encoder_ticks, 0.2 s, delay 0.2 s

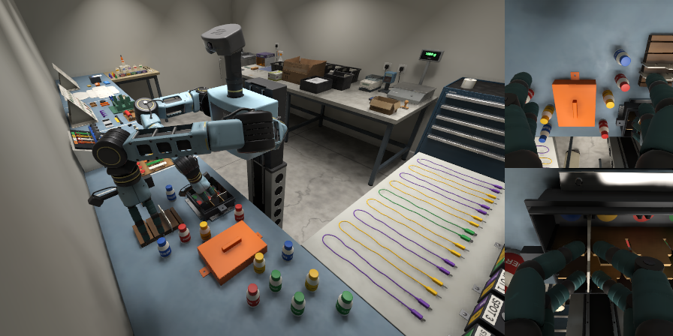R joints 95 5 -115 106 -73 63 1, 258 41 75, -31 0 -95, 2 -100 0, 7, tips 19 -11 130, 19 12 131, -19 11 131, -19 -12 130. L joints 127 39 -123 81 -61 87 -57, 534 247 304, 0 0 -100, 0 -100 0, 112, tips 19 66 131, 19 -66 131, -19 -66 131, -19 66 131. Torso joints 715. Base. Camera 563 776 768, -49 -65 -57, -79 62 -3
3129,2108,739,3260,1222,2765,2058,7,19,-11,130,19,12,131,-19,11,131,-19,-12,130,3491,2491,645,2968,1350,3039,1398,112,19,66,131,19,-66,131,-19,-66,131,-19,66,131,715,0,0,2048

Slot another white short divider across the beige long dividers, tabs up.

3204,2182,774,3311,1284,2766,2166,20,19,-19,130,19,18,131,-19,19,131,-19,-18,130,3491,2490,645,2968,1350,3039,1398,112,19,66,131,19,-66,131,-19,-66,131,-19,66,131,715,0,0,2048
